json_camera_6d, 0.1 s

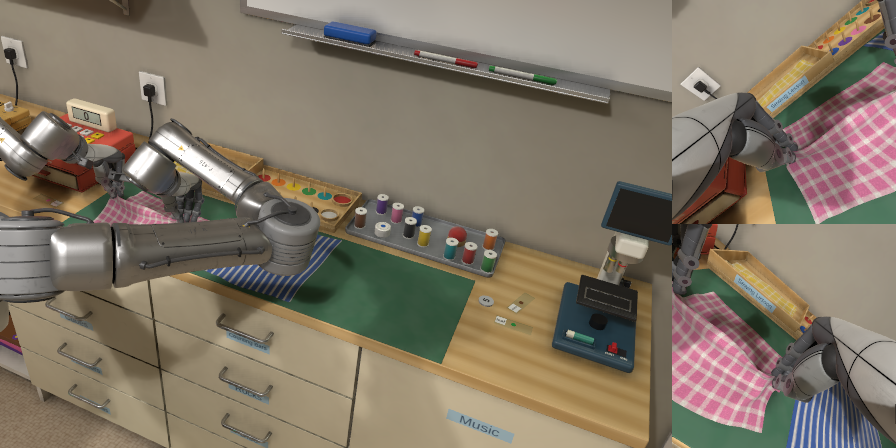R -344 -16 1390, -3 77 64, 32 -60 73, 0, tips 17 41 134, 24 52 135, 9 52 136, -11 51 132. L -521 -79 1459, -2 77 63, -50 55 -68, 0, tips 17 -44 135, 27 -54 136, 5 -54 135, -11 -51 131. Base. Camera 851, 7 -82 -56
{"right": {"position": [-0.344, -0.016, 1.390], "rotation": [-0.947, -0.230, 0.225, 0.320, -0.598, 0.735], "gripper": 0.000, "thumb": [0.017, 0.041, 0.134], "index": [0.024, 0.052, 0.135], "middle": [0.009, 0.052, 0.136], "ring": [-0.011, 0.051, 0.132]}, "left": {"position": [-0.521, -0.079, 1.459], "rotation": [0.869, 0.325, -0.375, -0.495, 0.545, -0.676], "gripper": 0.000, "thumb": [0.017, -0.044, 0.135], "index": [0.027, -0.054, 0.136], "middle": [0.005, -0.054, 0.135], "ring": [-0.011, -0.051, 0.131]}, "base": [0.000, 0.000, 0.000]}

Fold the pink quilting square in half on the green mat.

{"right": {"position": [-0.341, -0.024, 1.395], "rotation": [-0.949, -0.227, 0.217, 0.312, -0.613, 0.726], "gripper": 0.000, "thumb": [0.021, 0.075, 0.118], "index": [0.019, 0.033, 0.126], "middle": [0.005, 0.041, 0.129], "ring": [-0.011, 0.051, 0.132]}, "left": {"position": [-0.518, -0.085, 1.460], "rotation": [0.864, 0.332, -0.378, -0.504, 0.554, -0.663], "gripper": 0.000, "thumb": [0.022, -0.082, 0.116], "index": [0.019, -0.033, 0.126], "middle": [0.006, -0.044, 0.130], "ring": [-0.011, -0.052, 0.131]}, "base": [0.000, 0.000, 0.000]}
